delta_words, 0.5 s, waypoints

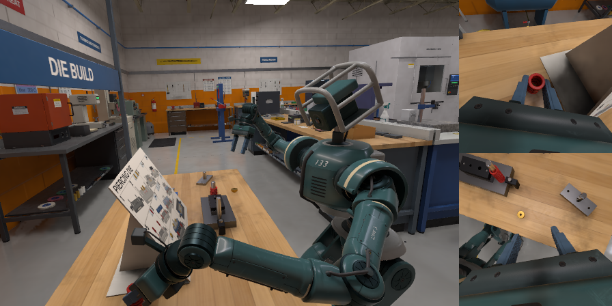R 31 269 1195, -31 91 -26, -65 -1 76, 62. L -212 399 449, -70 67 25, 35 1 94, 29. Base. Camera 445, -1 23 97, 100 4 0

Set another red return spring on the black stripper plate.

R right 0 L right 52 up 85 away 12 close 29 B500500500
